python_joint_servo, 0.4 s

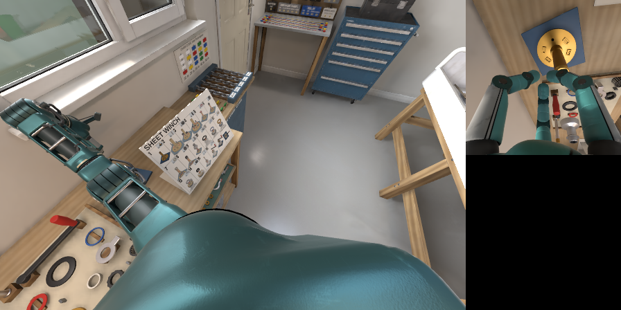R joints -37 65 56 -16 -84 -151, 598 366 216, -2 7 -100, -99 -11 1, 13, tips 0 -15 153, 13 7 152, -13 7 152. Torso joints 622. Base. Camera 97 -24 705, 53 -19 -83, -33 -94 0
arm.servo_j([-0.645, 1.136, 0.971, -0.280, -1.474, -2.639])
arm.gripper.move(0.013)
arm.move_thumb(0.000, -0.015, 0.153)
arm.move_index(0.013, 0.007, 0.152)
arm.move_middle(-0.013, 0.007, 0.152)
torso.move(0.622)
base.move(0.000, 0.000, 0.000)

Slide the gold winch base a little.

arm.servo_j([-0.654, 1.089, 1.001, -0.200, -1.419, -2.852])
arm.move_thumb(0.000, -0.015, 0.152)
arm.move_middle(-0.012, 0.007, 0.152)
base.move(0.000, 0.000, -0.001)
